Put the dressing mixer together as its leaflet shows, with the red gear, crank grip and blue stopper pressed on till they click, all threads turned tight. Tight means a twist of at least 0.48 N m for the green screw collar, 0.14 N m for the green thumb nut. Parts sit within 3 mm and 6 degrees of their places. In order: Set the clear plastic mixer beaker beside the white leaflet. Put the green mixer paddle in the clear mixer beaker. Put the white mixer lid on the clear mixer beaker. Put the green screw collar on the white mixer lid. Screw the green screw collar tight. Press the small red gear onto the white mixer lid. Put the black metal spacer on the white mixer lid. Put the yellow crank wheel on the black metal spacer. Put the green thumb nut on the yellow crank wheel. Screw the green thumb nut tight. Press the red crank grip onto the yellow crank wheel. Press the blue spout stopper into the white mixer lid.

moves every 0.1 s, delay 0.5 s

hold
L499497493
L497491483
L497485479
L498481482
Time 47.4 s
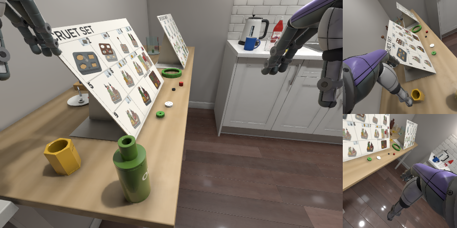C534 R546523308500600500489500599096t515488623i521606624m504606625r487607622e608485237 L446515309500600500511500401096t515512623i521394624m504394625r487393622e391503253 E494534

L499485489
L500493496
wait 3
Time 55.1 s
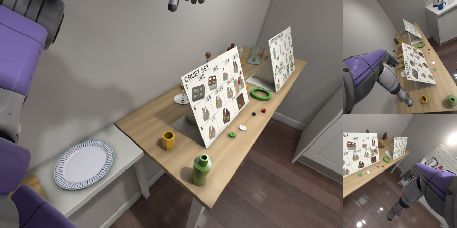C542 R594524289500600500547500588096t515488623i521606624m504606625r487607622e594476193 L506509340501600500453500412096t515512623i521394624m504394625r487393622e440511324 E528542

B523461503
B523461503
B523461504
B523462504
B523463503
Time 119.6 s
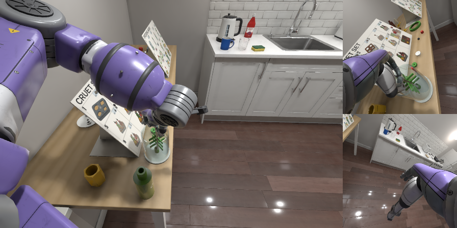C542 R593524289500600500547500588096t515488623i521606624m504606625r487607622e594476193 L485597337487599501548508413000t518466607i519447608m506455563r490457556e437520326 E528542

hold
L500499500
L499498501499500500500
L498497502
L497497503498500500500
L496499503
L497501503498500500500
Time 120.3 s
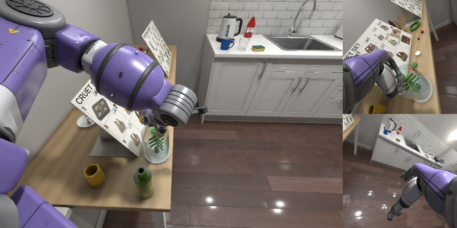C542 R593524289500600500547500588096t515488623i521606624m504606625r487607622e594476193 L485597337487599501548507413000t518466607i519447608m506455563r490457556e437520326 E528542

L498502503
L499503502
L499504500
L500505500
L500505500
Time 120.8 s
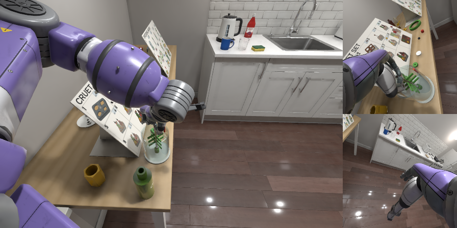C542 R593524289500600500547500588096t515488623i521606624m504606625r487607622e594476193 L484596338487599499548505412000t518466607i519447608m506455563r490457556e435519325 E528542

L500505500
L500505500
L500505500
L500505500
L500504500
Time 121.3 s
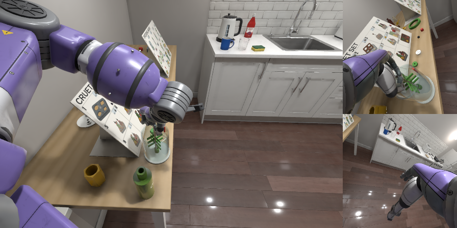C542 R593524289500600500547500588096t515488623i521606624m504606625r487607622e594476193 L484598339487599497548504412000t518466607i519447608m506455563r490457556e435520325 E528542

L500504500
hold
hold
Li501507496
Lt500496498i501503498
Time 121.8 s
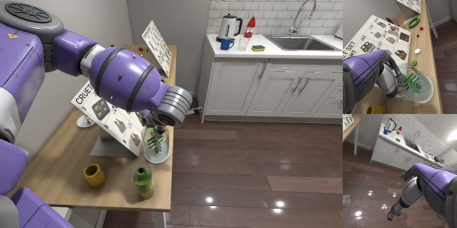C542 R593524289500600500547500588096t515488623i521606624m504606625r487607622e594476193 L484601339487599497548504412000t518466607i519447608m506455563r490457556e435522325 E528542

Lt500501500i501500500
Li500499500
Lt500502500i499498500
Lt500504500i499494500m500500502r500501502
Lt500503500i499492500m500501505r500501505
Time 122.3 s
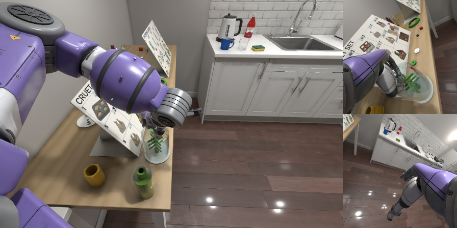C542 R593524289500600500547500588096t515488623i521606624m504606625r487607622e594476193 L484602339487599498548504412000t518466607i519447608m506455563r490457556e435523325 E528542

Lt499500500m500500505r500503506
Lt500498500m500500506r500502506
Lm500500506r500501505
Lr500500504
L500493500m500501503
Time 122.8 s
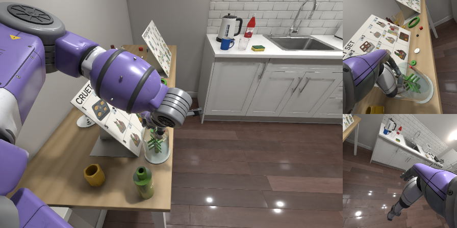C542 R593524289500600500547500588096t515488623i521606624m504606625r487607622e594476193 L484602339487599498548504412004t518469607i519443608m506455564r490458557e435522325 E528542

L500481500m500500502
L500470500e493483495
L499467500e492481494
L496465502e487484493
L492464505500501499500e481486490
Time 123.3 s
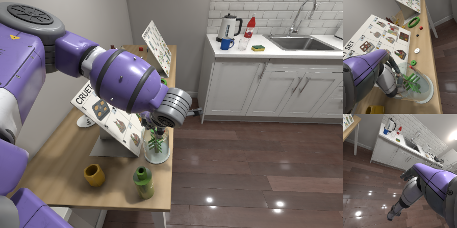C542 R593524289500600500547500588096t515488623i521606624m504606625r487607622e594476193 L483602339487599498548504412005t518468607i518438608m506456573r490460565e435522325 E528542

L485459510500502499500e471486485
L477451515500503499500e462487479
L470448518500503498500
L467450520500503498500
L462454522500503498500
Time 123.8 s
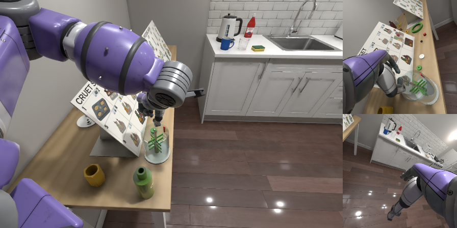C542 R593524289500600500547500588096t515488623i521606624m504606625r487607622e594476193 L482585339487599498548504412005t518468607i518438608m507456574r490460566e431515323 E528542

L456461523500504498500
L449472524500504498500
L443482524501503498500
L441491524501503499500
L440496524501504499500
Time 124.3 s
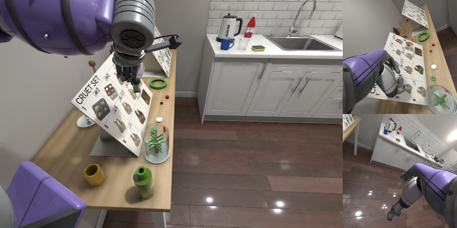C542 R594524289500600500547500588096t515488623i521606624m504606625r487607622e594476193 L469560348491600499543503410005t518468607i518438608m507456574r490460566e412511312 E528542

L440499524501504499500
L439500524501503498500
L439502524500503498500
L441505524500504498500
L446517523501503499500
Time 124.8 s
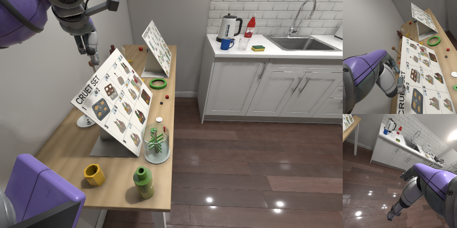C542 R594524289500600500547500588096t515488623i521606624m504606625r487607622e594476193 L440548361495600499537501407005t518468607i518438608m507456574r490460566e394523298 E528542

L454533520501502499500e496513491
L469549516501502500500e497516490
L484559511e496516490
L495563507
L499567504
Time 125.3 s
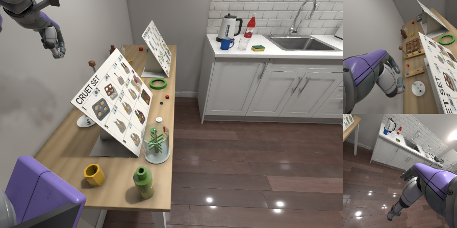C542 R593524289500600500547500588096t515488623i521606624m504606625r487607622e594476193 L408550373500600499531499405005t518468607i518438608m507456574r490460566e388533289 E528542

L502561504
L504553503
L507546502e501491506
L509540501e503489509
L510533500e504492510
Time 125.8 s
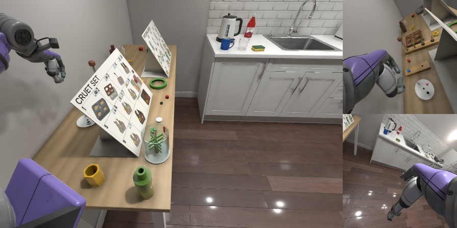C542 R593524289500600500547500588096t515488623i521606624m504606625r487607622e594476193 L395578379500600500529500404005t518468607i518438608m507456574r490460566e385539284 E528542

L509528499e504496509
L506519499
L503509500
hold
hold
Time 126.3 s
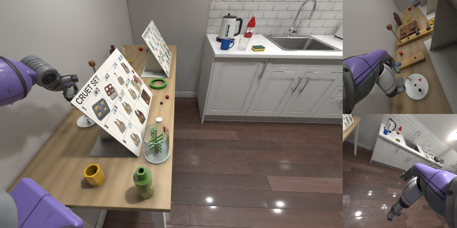C542 R593524289500600500547500588096t515488623i521606624m504606625r487607622e594476193 L398603381500600500529500404005t518468607i518438608m507456574r490460566e386537286 E528542

hold
Lt500501501i500499502m500500501
Lt500509510i499489512m499500513
Lt500524517i501473517m498484537
Lt499537515i503464513m499460547
Lt499531508i505471505m501445536
Lt498521500i505485499m502452515
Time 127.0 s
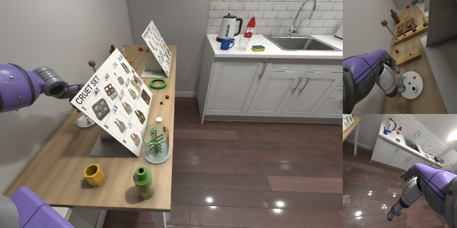C542 R593524289500600500547500588096t515488623i521606624m504606625r487607622e594476193 L400610381500600500529500404005t518468607i518438608m507456574r490460566e388536289 E528542

Lt498510498i503493498m501472502
Li502496499
hold
hold
hold
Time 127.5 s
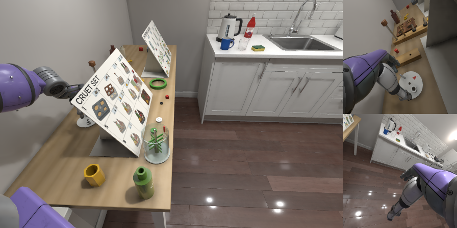C542 R593524289500600500547500588096t515488623i521606624m504606625r487607622e594476193 L400610381500600500529500404084t517505625i521399626m506412625r490460566e388536289 E528542

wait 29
L499508500500499500500
L498517500500498500500
L498520501
L499519500500499500500
L500518500
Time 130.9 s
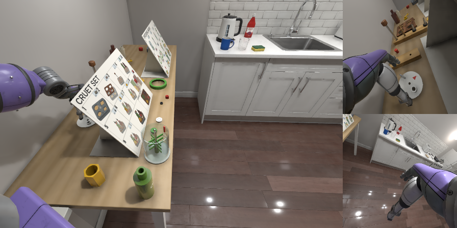C542 R593524289500600500547500588096t515488623i521606624m504606625r487607622e594476193 L400610381500600500529500404096t515512623i524394624m506394625r490460566e388536289 E528542

L500518500
L500517500
L500515500
L500509500
hold
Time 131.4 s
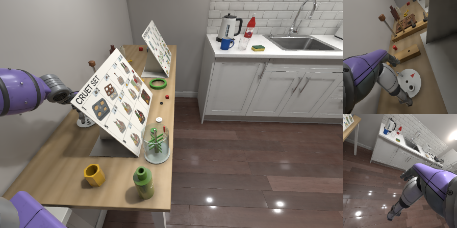C542 R593524289500600500547500588096t515488623i521606624m504606625r487607622e594476193 L399617381500600500531500405096t515512623i524394624m506394625r490460566e389536292 E528542

hold
hold
hold
hold
hold
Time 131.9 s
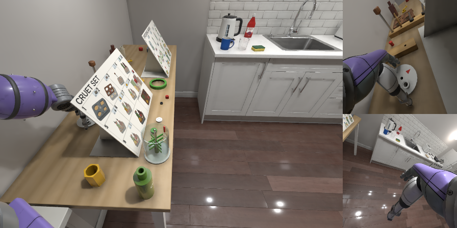C542 R593524289500600500547500588096t515488623i521606624m504606625r487607622e594476193 L399625381500600500531500405096t515512623i524394624m506394625r490460566e392536296 E528542

L500501500
L500503500
L500504500
L500504500
L500504500
L500504500
L500503500
hold
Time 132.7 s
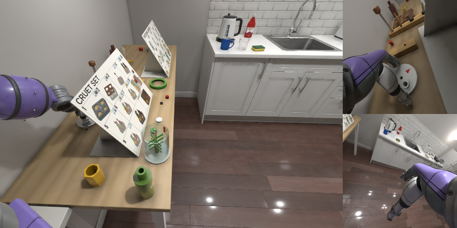C542 R593524289500600500547500588096t515488623i521606624m504606625r487607622e594476193 L399626381500600500531500405096t515512623i524394624m506394625r490460566e392536296 E528542

hold
hold
hold
hold
Lt500492502i500503501m500503501
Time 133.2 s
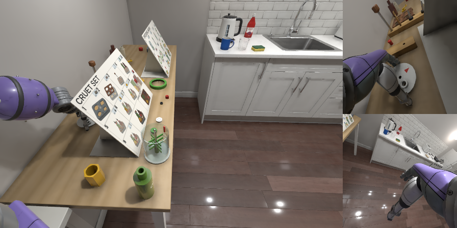C542 R593524289500600500547500588096t515488623i521606624m504606625r487607622e594476193 L399627381500600501531501405096t515512623i524394624m506394625r490460566e393536297 E528542

Lt500490501i500505501m500506500
Lt500491501
Lt500494500i500506500
L500502499t500496501i500502501m500502501
L500503499t500490502i500504502m500505501r500500499
L500504500t500485502i499507502m500508501r500500497
Lt501483502i499509502m500509501
Lr500500497
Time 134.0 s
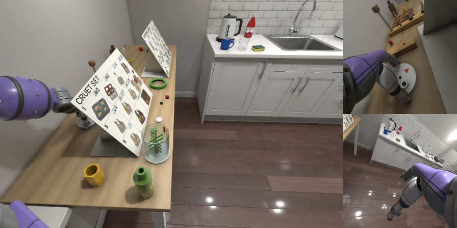C542 R593524289500600500547500588096t515488623i521606624m504606625r487607622e594476193 L399627381500600501531501405092t515505624i524398625m506397625r490460566e393536297 E528542

Lr500500497
hold
Lr500500497
hold
Lr500499497
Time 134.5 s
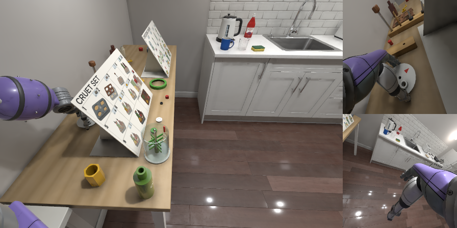C541 R594524289500600500547500588096t515488623i521606624m504606625r487607622e594476193 L399627381500600501531501405091t515504624i524399626m506397625r490460563e393537298 E528542

hold
L500503499
L500493499r500499499
L500481500
L499471501
L497468500r499499499
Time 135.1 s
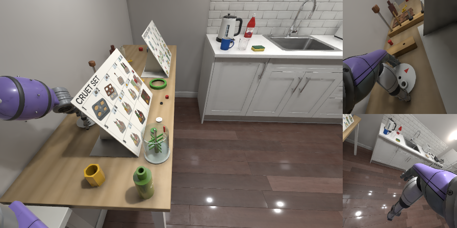C542 R593524289500600500547500588096t515488623i521606624m504606625r487607622e594476193 L399627381500600501531501405090t515504625i524399626m506397625r490460559e393537298 E528542

L494463500
L492459501
L493453500
L496447498
L499443496
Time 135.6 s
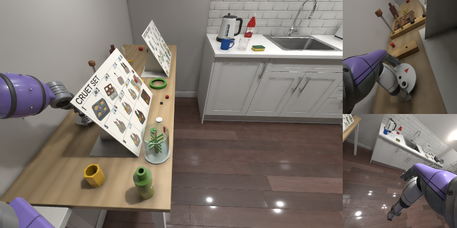C542 R593524289500600500547500588096t515488623i521606624m504606625r487607622e594476192 L399621381500600501531501405090t515503625i524399626m506398625r490458557e391536293 E528542

L501439495
L502436495
L502437495
L506437494
L512440492t499484501m501508501
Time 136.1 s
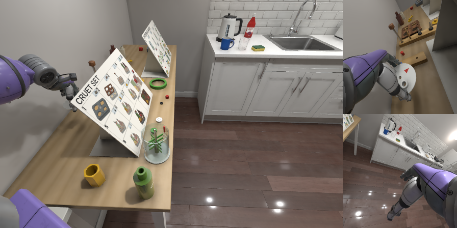C542 R593524289500600500547500588096t515488623i521606624m504606625r487607622e594476193 L396597381500600501531501405090t515503625i524399626m506398625r489457556e386536285 E528542

L525447487
L539458482
L550475479
L556488478
L559497477
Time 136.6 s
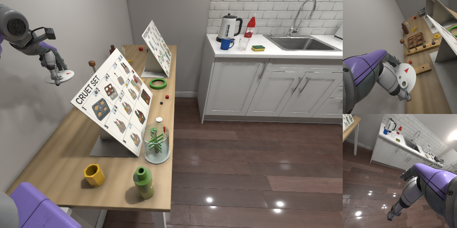C542 R593524289500600500547500588096t515488623i521606624m504606625r487607622e594476193 L397565377500600501531501405090t515503625i524399626m506398625r489457556e385534283 E528542

L560500477
L561501476
L562502476t501484501
L559507477e518487525
L559512476e522486526
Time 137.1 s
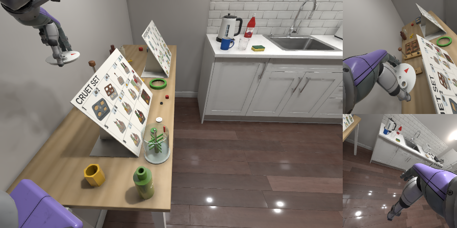C542 R593524289500600500547500588096t515488623i521606624m504606625r487607622e594476193 L417546368500600501531501405090t514503624i524399626m506398625r489457556e387531288 E528542

L555517475500497499500e526487527
L554525474499495499500e532489530
L550530475499494500500
L545534477500494500500
L538535480500495499500e537498524
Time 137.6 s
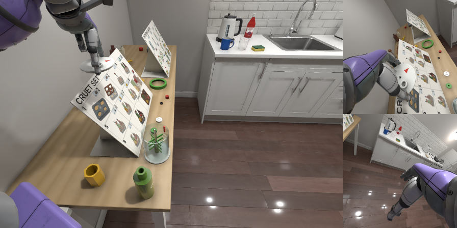C542 R593524289500600500547500588096t515488623i521606624m504606625r487607622e594476193 L449547355499600501531501405090t515503624i524399626m506398625r489457556e394526299 E528542

L531534484500496499500e532492518
L519533490e522496511
L508531495t502484502m500509501
L502529498
L500525499
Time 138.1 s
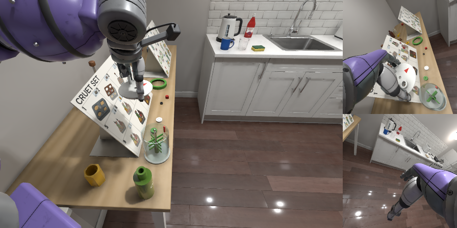C542 R593524289500600500547500588096t515488623i521606624m504606625r487607622e594476193 L476560342499600501539501408090t515503624i524399626m506398625r489457556e412521314 E528542

L500514500
hold
hold
Lt499484501m500508500
L499501500
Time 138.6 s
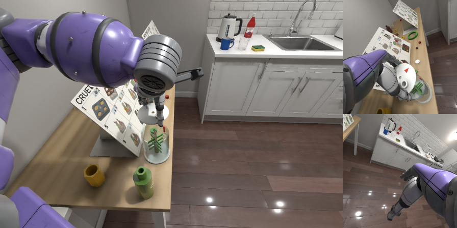C542 R593524289500600500547500588096t515488623i521606624m504606625r487607622e594476193 L485578338500600501542501409090t516503625i524399626m506398626r489457556e422523320 E528542

L499508501499499502500
L499517502499499503500
L499521501500499503500
L500521501
L500518500
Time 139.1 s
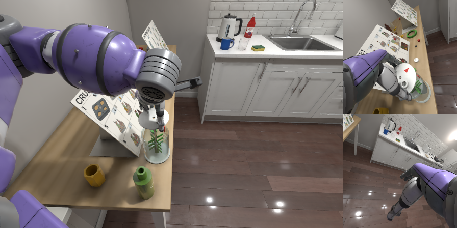C542 R593524289500600500547500588096t515488623i521606624m504606625r487607622e594476193 L485581337500600501542500409090t516503625i524399626m506398626r489457556e422524321 E528542

L499516500e502504501
L500510500
hold
hold
hold
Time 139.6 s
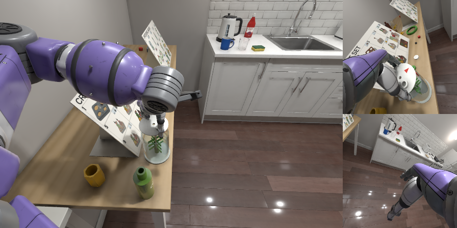C542 R593524289500600500547500588096t515488623i521606624m504606625r487607622e594476193 L485590338496600500544502410090t515503625i524399626m506398625r489457556e424528322 E528542

L500500500
L500502499500501500500
L500504499
L500504500
L501505500
L501505500
L500505500
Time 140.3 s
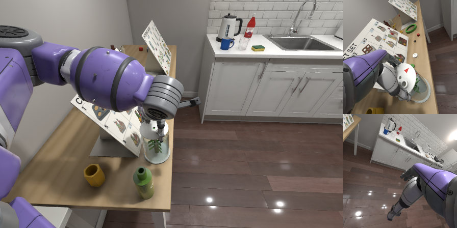C542 R593524289500600500547500588096t515488623i521606624m504606625r487607622e594476193 L485594338497600500544502410090t515503625i524399626m506398625r489457556e425529322 E528542

L500505500
L500506500
L500505500
L499504500
hold
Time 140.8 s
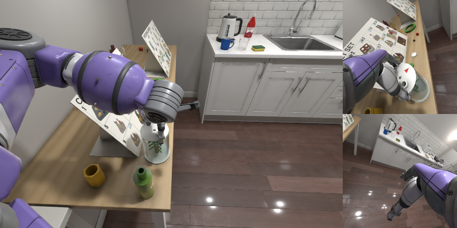C542 R593524289500600500547500588096t515488623i521606624m504606625r487607622e594476193 L485597338497600500543502410090t515503625i524399626m506398625r489457556e425530323 E528542

hold
L500500500
hold
hold
hold
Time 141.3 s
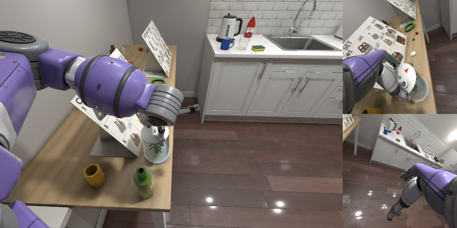C542 R593524289500600500547500588096t515488623i521606624m504606625r487607622e594476193 L485599338497600500543502410090t515503624i524399626m506398625r489457556e426532323 E528542

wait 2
Lt499492501i500504501m500504501
Lt500499500i500500501m500500501
Lt500501500i500499500m500499500
Lt500502500i500499500m500499500
Lt500502500i500498499m500498499
Lt500502500m500497500
Lt500506499i500497499r500501504
Li500495498r501502506
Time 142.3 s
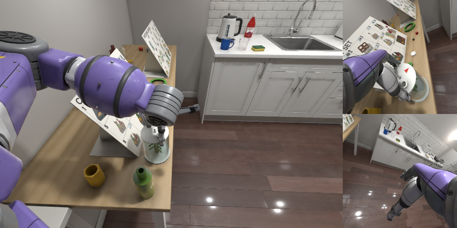C542 R593524289500600500547500588096t515488623i521606624m504606625r487607622e594476193 L485599338497600500543501410092t515504624i524398625m506397626r489457556e426531323 E528542

Lr501503507
Li500498499r500501505
Lr500500504
hold
L499494500i500496499r500500502
L499483500
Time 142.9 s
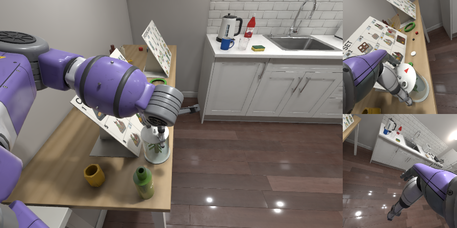C542 R593524289500600500547500588096t515488623i521606624m504606625r487607622e594476193 L485599338497600500543502410096t515512623i524396625m506394625r490459560e426532323 E528542

L500474500
L501472500
L503471501499502500500
L508467502499505499500
L521469504500508499500e511481502
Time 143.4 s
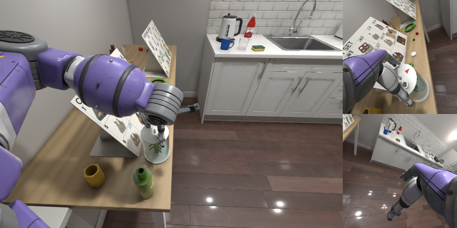C542 R593524289500600500547500588096t515488623i521606624m504606625r487607622e594476193 L485597338497600500543502410096t515512623i524396625m506394625r490460566e425531323 E528542

L540476508500511499500i500501500e528483509
L554485511500514500500e540488512
L561495512500515499500e545495512
L560499512500515498500e543498509
L556503510500514498500e541500506
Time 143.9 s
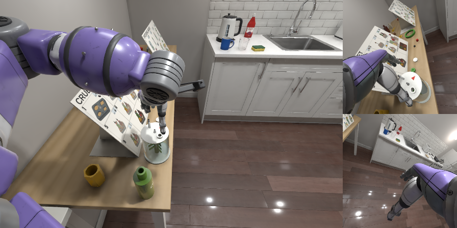C542 R593524289500600500547500588096t515488623i521606624m504606625r487607622e594476193 L487581338498600500538501408096t515512623i524394624m506394625r490460566e424525322 E528542

L548501509500512498500e534501503
L536500507500509499500
L521501504500506499500
L509500502
hold
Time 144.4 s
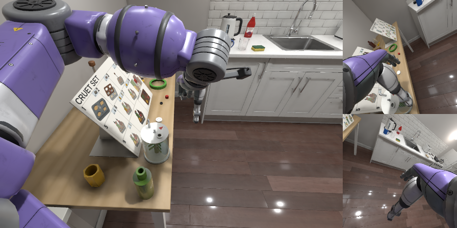C542 R593524289500600500547500588096t515488623i521606624m504606625r487607622e594476193 L516576344499600499514499401096t515512623i524395624m506394625r490460566e443520327 E528542

hold
hold
B500499502
B502496507
B504492514
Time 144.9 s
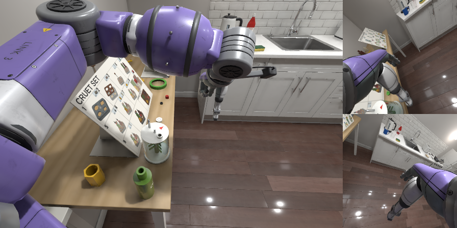C542 R594524289500600500547500588096t515488623i521606624m504606625r487607622e594476193 L530576347500600499502499400096t515512623i524395624m506394625r490460566e455520328 E528542

B506487522
B508483529
B511479536
B513475543
L501501501 B514472549
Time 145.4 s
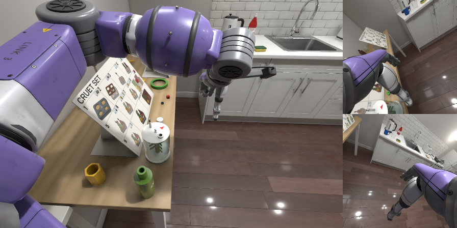C542 R594524289500600500547500588096t515488623i521606624m504606625r487607622e594476192 L530576347500600499502499400096t515512623i524395624m506394625r490460566e456520328 E528542

B515470553
B517467557
B518465562
B519464564
B520463567
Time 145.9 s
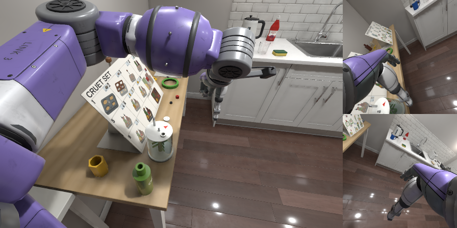C542 R594524289500600500547500588096t515488623i521606624m504606625r487607622e592476191 L530576347500600499502499400096t515512623i524395624m506394625r490460566e456520329 E528542

B520463566
B520462567
B519463564
B518464563
B517467559
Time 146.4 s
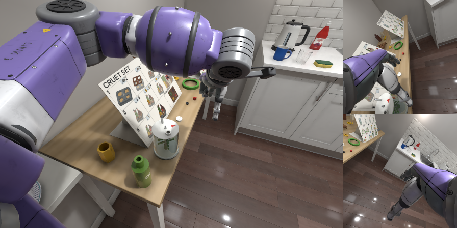C542 R594524289500600500547500588096t515488623i521606624m504606625r487607622e591476191 L530576347500600499502499400096t515512623i524395624m506394625r490460566e455520329 E528542

B517469556
B515471552
B513473547
B511477540
B510480534
